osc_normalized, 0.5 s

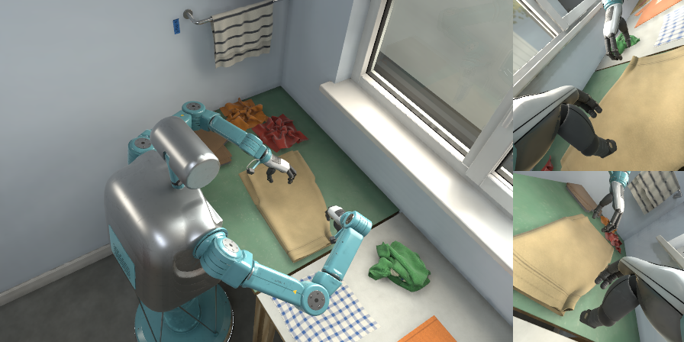R 564 -272 889, 13 1 -99, 30 95 5, 57, tips 15 11 125, 21 83 125, 4 83 125. L 527 3 904, 8 -6 -100, -76 64 -10, 57, tips 15 -11 124, 21 -83 125, 4 -83 125. Base. Camera -190 -717 2218, 40 48 -78, 80 -60 3

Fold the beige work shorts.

[-0.142, -0.004, 0.077, 0.122, 0.142, 0.067, -0.19, 0.000, 0.000, 0.000, 0.000, 0.000, 0.000, 0.000, 0.000, 0.000, 0.000, 0.000, 0.000, 0.000, 0.000, 0.000, -0.19, 0.000, 0.000, 0.000, 0.000, 0.000, 0.000, 0.000, 0.000, 0.000, 0.000, 0.000, 0.000]
